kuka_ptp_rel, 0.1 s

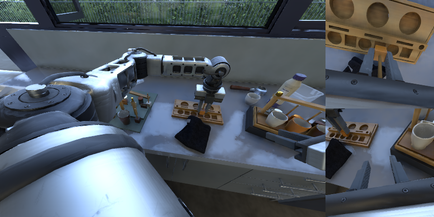R joints 101 46 -118 108 -85 14 -4, 502 -53 124, 40 71 -58, 87 -49 0, 41. L joints 79 42 -83 91 -99 90 84, 488 202 61, 1 0 -100, 58 -82 0, 23. Torso joints 412. Base. Head 48 45. Camera 95 60 437, 48 52 -71, 74 -67 0

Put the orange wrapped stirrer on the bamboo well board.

R: PTP_REL {A1 0.02, A2 -0.03, A3 -0.01, A4 -0.01, A5 -0.04, A6 0.00, A7 0.06}
L: GRIP(11.4)
